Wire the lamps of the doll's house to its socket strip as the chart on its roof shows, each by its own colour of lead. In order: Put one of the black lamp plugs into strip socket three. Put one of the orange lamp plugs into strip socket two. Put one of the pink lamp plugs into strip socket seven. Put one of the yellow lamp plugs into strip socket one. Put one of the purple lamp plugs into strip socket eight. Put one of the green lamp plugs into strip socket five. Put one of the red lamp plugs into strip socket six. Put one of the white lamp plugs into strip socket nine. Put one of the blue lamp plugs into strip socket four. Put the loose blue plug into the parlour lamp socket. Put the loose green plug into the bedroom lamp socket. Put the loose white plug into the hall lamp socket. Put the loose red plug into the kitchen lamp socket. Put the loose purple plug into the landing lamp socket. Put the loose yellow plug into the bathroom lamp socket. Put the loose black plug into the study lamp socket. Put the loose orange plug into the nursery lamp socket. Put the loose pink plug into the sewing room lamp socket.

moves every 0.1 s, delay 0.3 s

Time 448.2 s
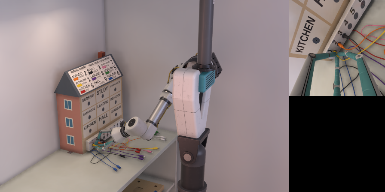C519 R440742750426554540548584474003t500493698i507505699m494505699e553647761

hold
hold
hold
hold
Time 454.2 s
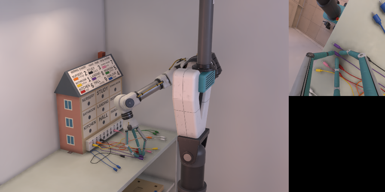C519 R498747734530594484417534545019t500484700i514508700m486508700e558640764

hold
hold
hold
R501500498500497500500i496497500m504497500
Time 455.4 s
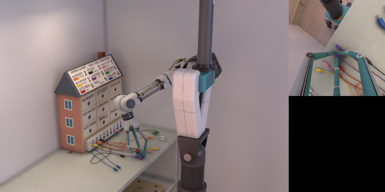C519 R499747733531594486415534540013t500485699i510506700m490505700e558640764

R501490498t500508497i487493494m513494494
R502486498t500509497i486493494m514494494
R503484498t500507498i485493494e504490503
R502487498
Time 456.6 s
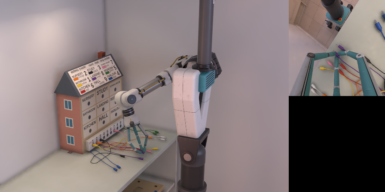C519 R500742733531594486415534540008t500489698i509504699m491504699e559637765

R502452514499482508500i486496494m513496495
R502454518500473511500m513497495
R502460521501464512500t500504498
R501467523502460512500i486495495
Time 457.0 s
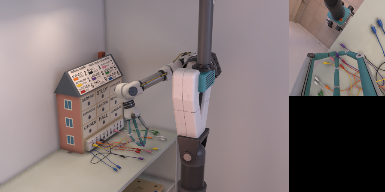C519 R500730735528595487411531534008t500489698i509505699m491504699e563633766

R501475524504457510500
R500479525507456508500t500503499m514496495
R499484526511455505500i486496495
R498487526515455502500e514493500
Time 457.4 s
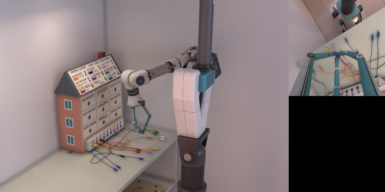C519 R500717744517599499402517493008t500489698i509505699m491505699e573626768

R498492526520455499500
R498496526524456498500t500503500
R498501526527456498500
R499504527530457499500
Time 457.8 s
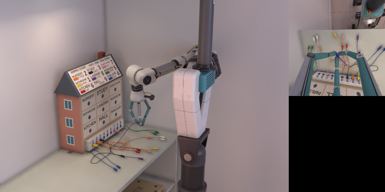C519 R499711755506598519419516444008t500489698i509506699m491505699e580623768

R499508527531458500500m514497495
R498511527531459501500
R497514527529459501500
R497516526527460501500
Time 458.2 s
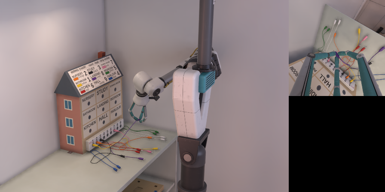C519 R497711768490586549458541419008t500489698i509506699m491505699e583625767

R497518526523461499500t500502499
R496520526520462496500
R495522526518464491500m515497495
R493523524518466487500
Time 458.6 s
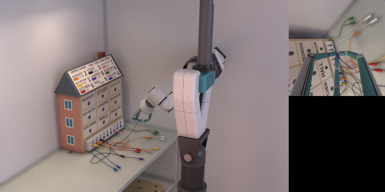C519 R493715779461566564497569427008t500489698i509506699m491505699e594627765

R491523523520468484500i485496495
R489524522523471482500
R486528521526474483500m514497495e478511505
R483531521527478486500
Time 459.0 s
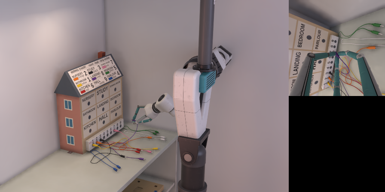C519 R490723788442558557533581452008t500489698i509505699m492505699e601625763

R479533521520485491500
R478532519512492495500
R479524515
R482514511
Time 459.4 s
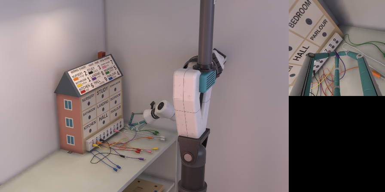C519 R484733796436553556559580492008t500489698i509506699m492505699e594629764

R488506506
R494501503
R497499500t500501500
hold
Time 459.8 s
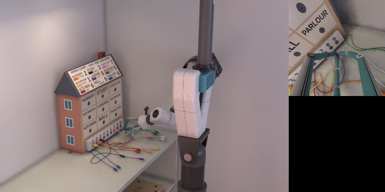C519 R477742802435551556562579500008t500489698i509506699m492505699e583636765

hold
hold
hold
hold
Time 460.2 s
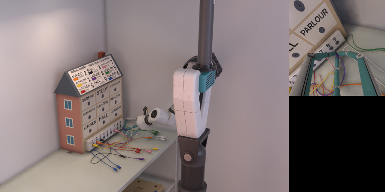C519 R476742802435551556562579500009t500489698i509506699m492505699e582637765

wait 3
R499497500499500498500t500507498i477492490m521494491
R497496500497501495500t500509497i475491489m523492490
R495495500496501493500i474491489m524492490
R495495500496501493500i475492489
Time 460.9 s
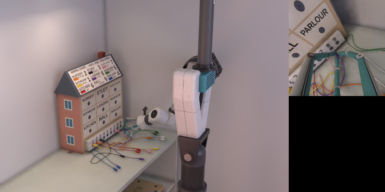C519 R476742802435551556562579500009t500489698i509506699m492505699e582637765

R495496500498500495500i476492490m524493490
R494497501499500497500
R493498501m523493490
R492498503
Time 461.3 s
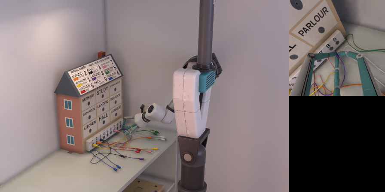C519 R475742803440559554567574495007t500490698i509506699m492505699e581635766

R492498503m524493490
R492497503t500507498
R492497502
R492497502t500512495i479487491m520488491
